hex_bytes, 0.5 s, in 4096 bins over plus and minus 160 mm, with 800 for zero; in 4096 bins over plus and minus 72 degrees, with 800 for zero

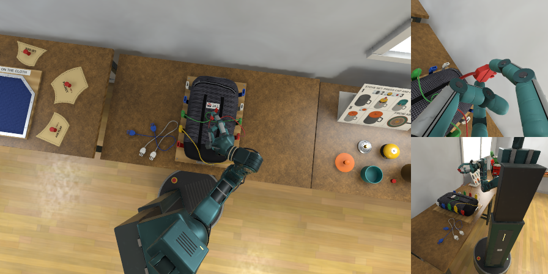R 18 1048 202, -36 24 90, 89 -20 41, 36, tips 0 30 106, 22 13 157, -21 12 157. Base. Camera 1524, -1 99 12, 100 1 0

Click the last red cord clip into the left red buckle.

44D28AA069C859EB22DB8800800800800800800800800800800800800
